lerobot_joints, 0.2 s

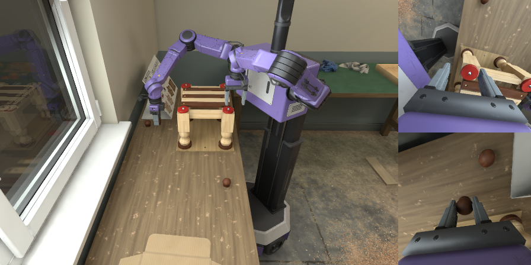R joints 112 57 40 94 82 68 45, 508 -364 87, 1 0 -100, -56 -83 0, 37. L joints 127 15 85 127 -32 -88 14, 237 -26 301, 1 1 -100, 89 -46 0, 66. Torso joints 825. Base. Camera 893 802 897, -39 -70 -60, -87 49 0
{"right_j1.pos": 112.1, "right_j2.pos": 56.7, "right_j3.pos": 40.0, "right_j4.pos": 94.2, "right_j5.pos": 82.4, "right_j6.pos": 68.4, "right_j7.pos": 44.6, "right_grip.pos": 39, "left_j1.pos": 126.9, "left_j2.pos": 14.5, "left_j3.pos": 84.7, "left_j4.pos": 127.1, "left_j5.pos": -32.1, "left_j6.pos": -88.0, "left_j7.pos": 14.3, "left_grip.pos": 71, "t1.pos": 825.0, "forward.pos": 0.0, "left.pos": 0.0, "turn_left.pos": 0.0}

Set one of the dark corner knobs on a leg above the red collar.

{"right_j1.pos": 116.2, "right_j2.pos": 56.0, "right_j3.pos": 39.7, "right_j4.pos": 97.1, "right_j5.pos": 82.6, "right_j6.pos": 72.1, "right_j7.pos": 28.4, "right_grip.pos": 25, "left_j1.pos": 127.0, "left_j2.pos": 14.5, "left_j3.pos": 84.7, "left_j4.pos": 127.0, "left_j5.pos": -32.1, "left_j6.pos": -88.0, "left_j7.pos": 14.3, "left_grip.pos": 71, "t1.pos": 825.0, "forward.pos": 0.0, "left.pos": 0.0, "turn_left.pos": 0.0}
